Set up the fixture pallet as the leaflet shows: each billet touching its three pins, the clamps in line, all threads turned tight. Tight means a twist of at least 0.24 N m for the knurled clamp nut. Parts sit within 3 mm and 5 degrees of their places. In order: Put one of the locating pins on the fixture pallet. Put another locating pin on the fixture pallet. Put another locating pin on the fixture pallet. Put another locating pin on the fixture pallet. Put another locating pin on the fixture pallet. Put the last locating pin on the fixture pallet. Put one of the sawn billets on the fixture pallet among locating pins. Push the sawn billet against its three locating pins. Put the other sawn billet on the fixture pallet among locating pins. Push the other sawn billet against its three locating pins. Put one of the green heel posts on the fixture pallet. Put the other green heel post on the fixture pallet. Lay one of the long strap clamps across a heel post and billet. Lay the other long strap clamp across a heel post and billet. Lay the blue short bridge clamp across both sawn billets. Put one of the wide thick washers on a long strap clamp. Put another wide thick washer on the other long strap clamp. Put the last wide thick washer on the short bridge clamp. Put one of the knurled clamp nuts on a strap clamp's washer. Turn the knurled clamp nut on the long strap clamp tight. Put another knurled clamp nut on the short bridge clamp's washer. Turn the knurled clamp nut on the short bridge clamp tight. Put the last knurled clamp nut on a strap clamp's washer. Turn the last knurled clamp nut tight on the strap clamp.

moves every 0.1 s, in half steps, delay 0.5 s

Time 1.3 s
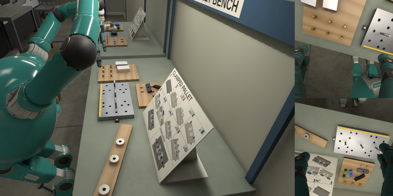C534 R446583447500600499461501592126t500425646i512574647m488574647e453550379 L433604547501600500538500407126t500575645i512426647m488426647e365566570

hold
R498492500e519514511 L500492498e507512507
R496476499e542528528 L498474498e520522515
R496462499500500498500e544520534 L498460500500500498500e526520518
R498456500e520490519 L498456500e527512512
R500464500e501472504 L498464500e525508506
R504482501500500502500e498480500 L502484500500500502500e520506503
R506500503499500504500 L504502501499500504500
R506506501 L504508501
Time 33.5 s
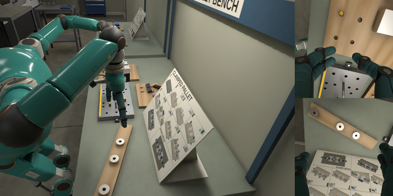C534 R475601380500600500461500592126t500425646i512574647m488574647e432571326 L434635553501600500592499540031t500524646i512477647m488477647e363579578

hold
hold
L500510500t500494500i500506500m500505500
L500520500
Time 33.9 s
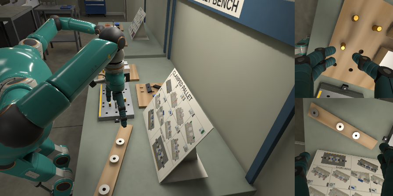C534 R475601380500600500461500592126t500425646i512574647m488574647e433571326 L428646565500600500588500548031t500524646i512477647m488477647e355581580

L500528500t500494500i500506500m500505500e500500500
L500530500t500494500i500506500m500505500
L500526500t500494500i500506500m500505500
L498522500t500494500i500506500m500505500
L500512500t500494500i500506500m500505500
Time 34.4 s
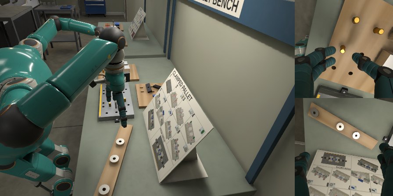C534 R475601380500600500461500592126t500425646i512574647m488574647e433571327 L428648565500600500588500548025t500522646i512479647m488479647e355582580

Lt500494500i500506500m500505500
Lt500494500i500506500m500506500
Lt500499499i500505499m500503499
Lt500498499i500502499m500502499
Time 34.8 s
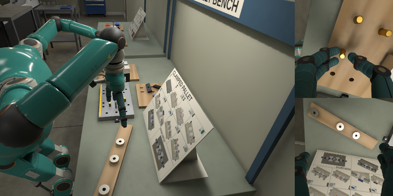C534 R475601380500600500461500592126t500425646i512574647m488574647e432571326 L427654565500600500588500548012t500514646i512487647m488485647e356583580

hold
Li500500499m500501499
hold
hold
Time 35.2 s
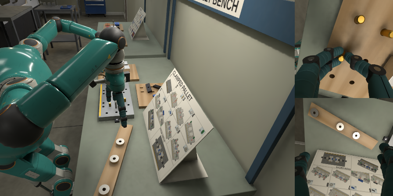C534 R475601380500600500461500592126t500425646i512574647m488574647e432571326 L428655565500600500588500547002t500509646i512492648m488489647e356583580

L500486500
L500468498
L503438494500504500500
L508414487500510500500
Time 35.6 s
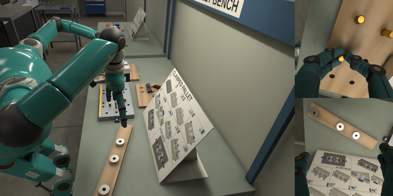C534 R475601380500600500461500592126t500425646i512574647m488574647e432571326 L428655565500600500588500548001t500509646i512493647m488489647e356583580

L521404469500516500500
L536410445498520500500
L550434420500520502500e571484484
L560460405500520502500e584484478
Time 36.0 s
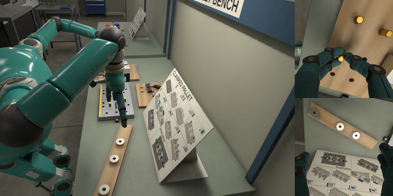C534 R475601380500600500461500592126t500425646i512574647m488574647e432571326 L427652565500600500588500548002t500509646i512492647m488489647e355582580

L563482396500520500500
L565494396500520500500
L565502394500520500500
L565502396500520500500
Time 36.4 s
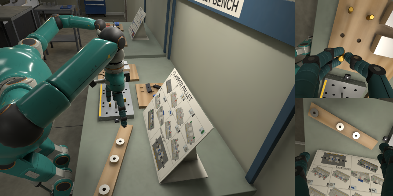C534 R475601380500600500461500592126t500425646i512574647m488574647e432571326 L432633559501600500593499538001t500509646i512492647m488488647e360578579

L563500394500520498500
L563500394498520498500e586496433
L563506396498520500500
L563516400500520500500
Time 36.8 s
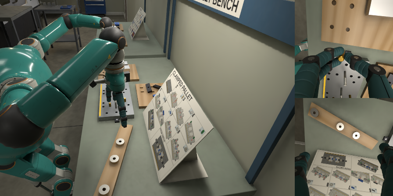C534 R475601380500600500461501592126t500425646i512574647m488574647e433571327 L445627537500600500597500524001t500509646i512492647m488488647e380576573

L550546418500518498500
L537572441500514498500
L518580470
L505570491
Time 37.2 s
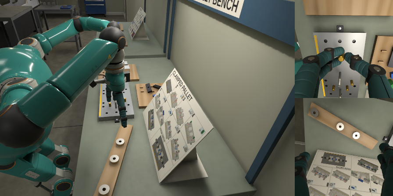C534 R475601380500600499461501592126t500425646i512574647m488574647e433571327 L460628512500600500600500507001t500509646i512492647m488488647e404576556

L500542500498502498500
L498514500
hold
hold
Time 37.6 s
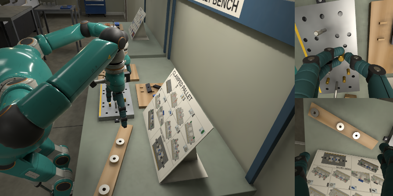C534 R475601380500600499461501592126t500425646i512574647m488574647e433571327 L470639496499600501600501495001t500509646i512492647m488488647e415583545

L500502502
L502506502
L502510500
L500510500
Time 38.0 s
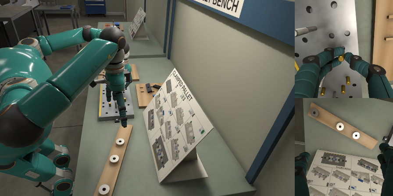C534 R475601380500600500461500592126t500425646i512574647m488574647e433571327 L470646496500600500600500494001t500509646i512492647m488488647e415586546

L500510500
L500512500
L500512500
L500510500
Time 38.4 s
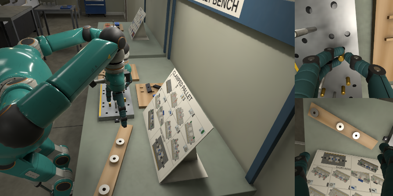C534 R475601380500600500461500592126t500425646i512574647m488574647e433571327 L470647496500600500600500494001t500509646i512492647m488488647e415586546

L502510500
L502510500
L500510500
L500510500
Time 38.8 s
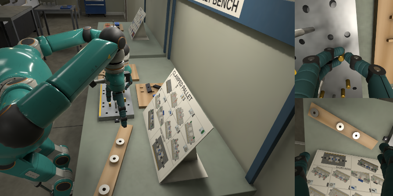C534 R475601380500600500461500592126t500425646i512574647m488574647e433571327 L470649496500600500600500494001t500509646i512492647m488488647e415588546

L500508500
hold
hold
Lm500501500
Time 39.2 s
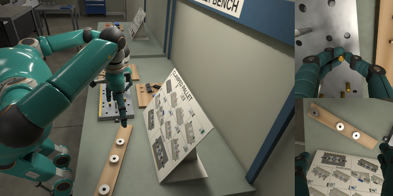C534 R475601380500600500461500592126t500425646i512574647m488574647e433571327 L470652496500600500600500494001t500509646i512492647m488489647e415589546

Lt500499500
Lt500501500i500499500m500499500
Lt500503500i500497500m500497500
Lt500504500i500496500m500496500
Lt500507500i500493500m500494500
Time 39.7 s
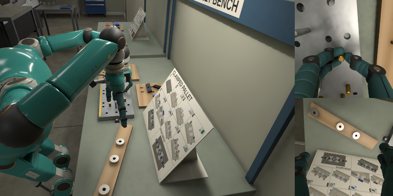C534 R475601380500600500461500592126t500425646i512574647m488574647e433571327 L470653496500600500600500494001t500509646i512492647m488489647e415590546

Lt500513500i500486500m500487500
Lt500511499i500489500m500491500
Lm500496500
Li500497500
L500494500
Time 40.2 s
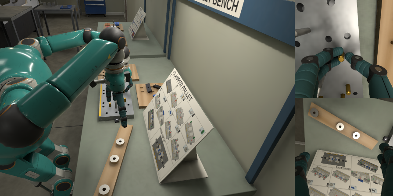C534 R475601380500600500461500592126t500425646i512574647m488574647e433571327 L470653496500600500600500494008t500512646i512489647m488485647e415590546

L500478500
L499454506500494500500
L493428523500482500500
L483420546500468500500
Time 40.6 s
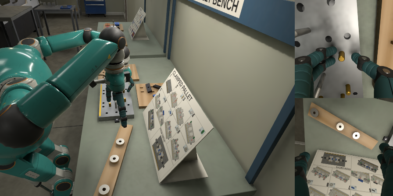C534 R475601380500600500461500592126t500425646i512574647m488574647e433571327 L470653496500600500600500494029t500524646i512478647m488476647e415590546

L473436575500462500500
L464462598500460502500e439470560
L460484610500458502500e430482565
L460494613500458500500
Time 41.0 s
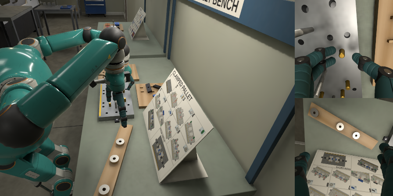C534 R475601380500600500461500592126t500425646i512574647m488574647e433571327 L470646497501600500600499498030t500524645i512477647m488477647e414585547

L458500613500460502500
L458498611502460500500
L458502611502458500500
L460500612500458500500
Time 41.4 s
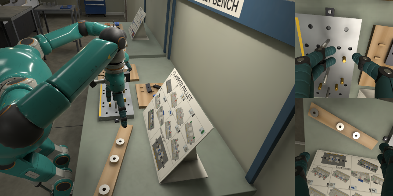C534 R475601380500600500461500592126t500425646i512574647m488574647e432571326 L465635511500600500598500522030t500524645i512477647m488477647e405580556

L460500613500460502500
L458500613500460502500
L458504613502458500500e440496522
L458510609502458500500e447496515
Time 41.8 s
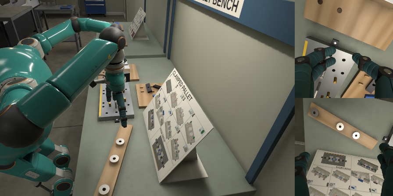C534 R475601380500600500461500592126t500425646i512574647m488574647e433571327 L456634535501600500586500550030t500524645i512477647m488477647e389579568

L461526606502460500500
L465544592500462500500
L477556559500470500500
L490554527502480500500
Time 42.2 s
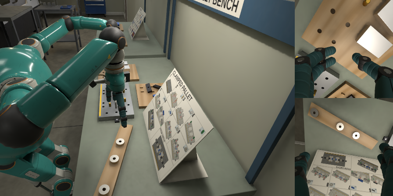C534 R475601380500600500461500592126t500425646i512574647m488574647e433571326 L447634559500600499567500574030t500524645i512477647m488477647e375579575

L499532508502490500500
hold
L500500500
hold
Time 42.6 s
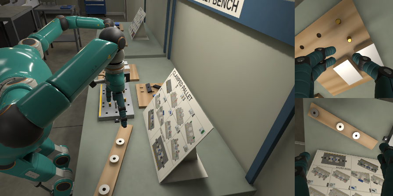C534 R475601380500600500461500592126t500425646i512574647m488574647e432571326 L439639581500600500542500591030t500524645i512477647m488477647e365580578

L500502500t500495500i500505500m500506500
L502510498
L502520498i500505500m500506500
L500528500t500495500i500505500m500506500
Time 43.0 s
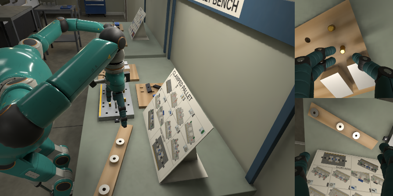C534 R475601380500600500461500592126t500425646i512574647m488574647e432571326 L438647585500600500533500594030t500524645i512477647m488477647e364583579

L500530500i500505500m500506500
L500526500t500496500i500505500m500506500
L500518500t500495500i500505500m500506500
L500510500i500505500m500506500
Lt500495500i500505500m500506500
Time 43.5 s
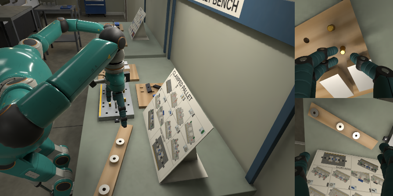C534 R475601380500600500461500592126t500425646i512574647m488574647e433571326 L438649585500600500533500594021t500520645i512481647m488482647e364584579

Lt500495500i500505500m500505499
Lt500501500i500506500
Lt500499499i500502499
hold
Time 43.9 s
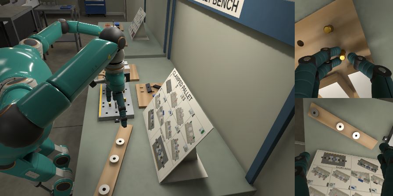C534 R475601380500600500461500592126t500425646i512574647m488574647e433571327 L438654585500600500533500594008t500514645i512488647m488490647e365586579

Lt500497499i500500499m500501500
hold
hold
L500486500
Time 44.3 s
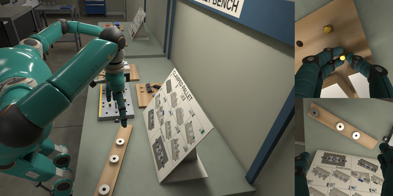C534 R475601380500600500461500592126t500425646i512574647m488574647e433571326 L438655585500600500533500594002t500512646i512492648m488494647e365586579

L500466498500502500500
L501436494500514500500
L502412484500528500500
Re500502500 L508402459500538500500e503464492
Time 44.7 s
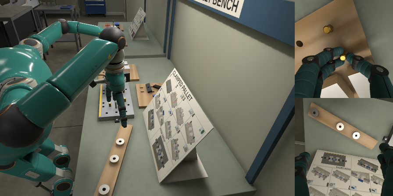C534 R475601380500600500461500592126t500425646i512574647m488574647e433571326 L438655585500600500533500594002t500512645i512491647m488494647e365586579

L510410431500542500500
L514436403500546500500
L514464387500546502500
L515486377498546502500
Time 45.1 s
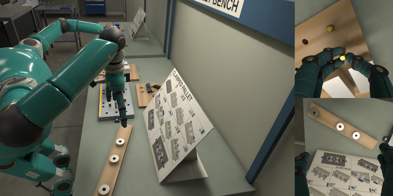C534 R475601380500600500461500592126t500425646i512574647m488574647e433571327 L438645584500600500540500592002t500512645i512491647m488494647e364582579

L516496375498546502500
L516500375498546500500e551494481
L516500375498546500500e556490476
L516500375500546500500e565492469
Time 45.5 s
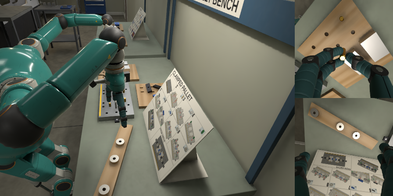C534 R475601380500600500461500592126t500425646i512574647m488574647e433571327 L440629571501600501563499577002t500512645i512491647m488494647e366577577

L516502375500546500500e574496462
L516504375498546500500
L515514379498546500500
L512542399498542500500
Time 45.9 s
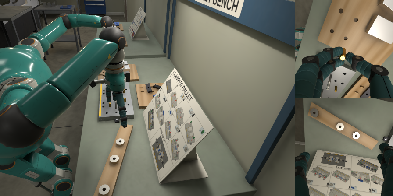C534 R475601380500600500461500592126t500425646i512574647m488574647e433571327 L443627544500600500586500551002t500512645i512491647m488494647e375576574

L509570424500534500500
L503582462500520500500
L502574488
L500544500
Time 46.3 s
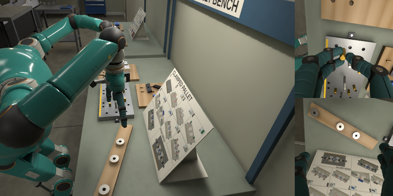C534 R475601380500600500461501592126t500425646i512574647m488574647e433572327 L447628514500600500599500515002t500512645i512491647m488494647e395575564

hold
hold
hold
L500500502
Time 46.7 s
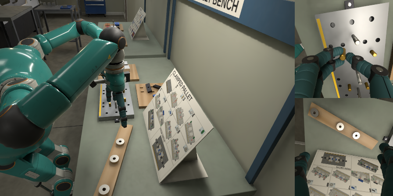C534 R475601380500600500461500592126t500425646i512574647m488574647e433572327 L448641501500600501600500494002t500512645i512491647m488494647e402581559

L500504502
L498510500
L498512500
L498512500
L500510500
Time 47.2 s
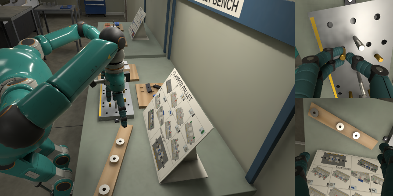C534 R475601380500600500461500592126t500425646i512574647m488574647e433572327 L448646501500600500600500494002t500512645i512491647m488494647e403584560

L500510500
L500510500
L500512500
L502510500e503498496
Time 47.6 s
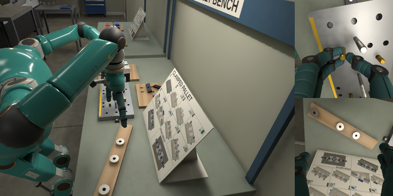C534 R475601380500600500461500592126t500425646i512574647m488574647e433572327 L448648501500600500600500494002t500512645i512491647m488494647e402585560

L502510500
L500510500
hold
L500502500
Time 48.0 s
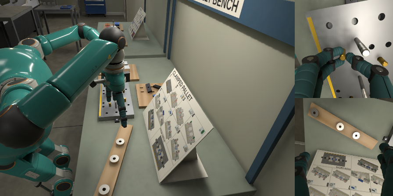C534 R475601380500600500461500592126t500425646i512574647m488574647e433572327 L448650501500600500600500494002t500512645i512491647m488494647e403587560

hold
hold
Lt500499500m500500499
Lt500499500i500501500m500500499
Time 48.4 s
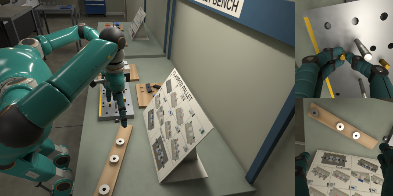C534 R475601380500600500461500592126t500425646i512574647m488574647e433572327 L448652501500600500600500494002t500511645i512491647m488494647e403587560

Lt500501500i500499500m500499500
Lt500503500i500497500m500497501
Lt500504500i500496500m500496501
Lt500506500i500494500m500492500
Lt500511500i500488500m500484500
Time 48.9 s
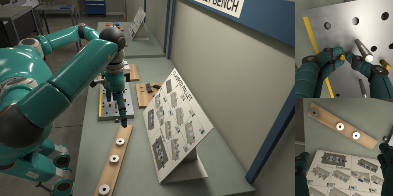C534 R475601380500600500461500592126t500425646i512574647m488574647e433572327 L448653501500600500600500494002t500512646i512491647m488494647e403587560

Lt500508500m500487500
hold
hold
hold
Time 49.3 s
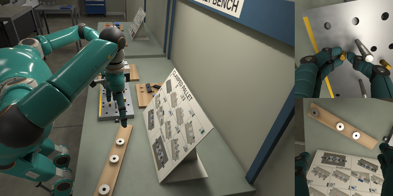C534 R475601380500600500461500592126t500425646i512574647m488574647e433572327 L448653501500600500600500494009t500515646i512488647m488491647e403587560

hold
L500494498
L500476498
L499454506500496500500
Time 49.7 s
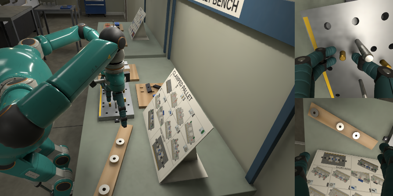C534 R475601380500600500461500592126t500425646i512574647m488574647e433572327 L448653501500600500600500494030t500524646i512477647m488477647e403587560

L494428527500484500500
L487420553500472500500
L476438581500466500500
L472464615502462502500
L465484620500464502500m500500499e410488550
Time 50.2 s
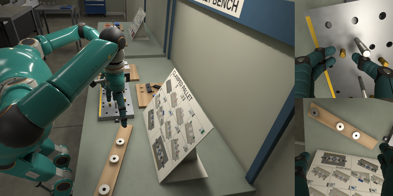C534 R475601380500600500461500592126t500425646i512574647m488574647e433572327 L448649501500600500600500494030t500524646i512477647m488477647e403586560

L465496618502464500500e409492542
L465500616500466500500e412494534
L467500617500466500500e415498528
L467500619502464500500
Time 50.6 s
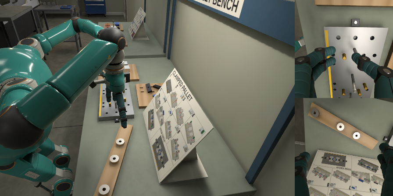C534 R475601379500600500461500592126t500425646i512574647m488574647e433572326 L444635514501600500599499515030t500524646i512477647m488477647e394579565

L467502619502464500500
L465502618500466500500
L466508614500466500500
L468524611502464502500
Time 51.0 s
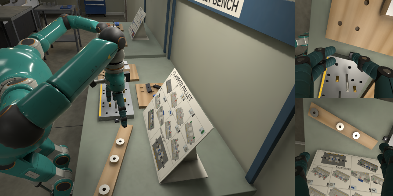C534 R475601380500600500461500592126t500425646i512574647m488574647e433572327 L437634539500600500592500540030t500524646i512477647m488477646e374577575

L472544597502466502500
R502500500 L483556564502474500500
L492554531502482498500
L497532510
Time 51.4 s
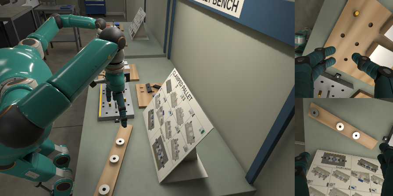C534 R475601380500600500461500592126t500425646i512574647m488574647e433572327 L429635568501600499576500565030t500524646i512477647m488477646e355578579

hold
hold
L500510500t500498500i500503500m500501500
L500520500t500495500i500506500m500504500
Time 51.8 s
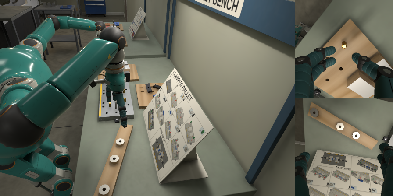C534 R475601380500600500461500592126t500425646i512574647m488574647e433572327 L425644582500600500562500578030t500524646i512477647m488477646e351580580

L500528500t500495500
L500530500t500495500i500506499m500504500
L498528500t500495500i500506499m500504500e506498499
L500520500t500495500i500506500m500504500e504500501
